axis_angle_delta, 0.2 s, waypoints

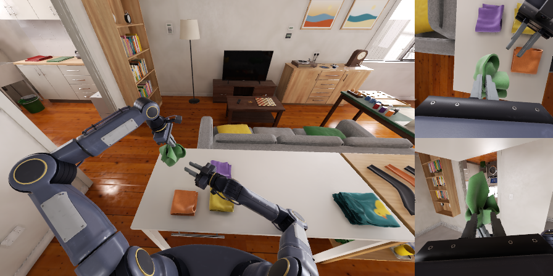R 460 115 1046, 48 87 -3, -87 48 -2, 27. L 525 196 1136, 21 -21 -96, -98 -3 -21, 7. Base. Camera 56 6 1595, 75 4 -66, 5 -100 0

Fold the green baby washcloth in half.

right position: 0.0 0.0 0.0; rotation: 0.68 0.72 0.15 0.5
left position: 0.1 -0.1 0.0; rotation: 0.53 0.84 0.03 0.1; gripper: 0.8
base: 0.0 0.0 0.0
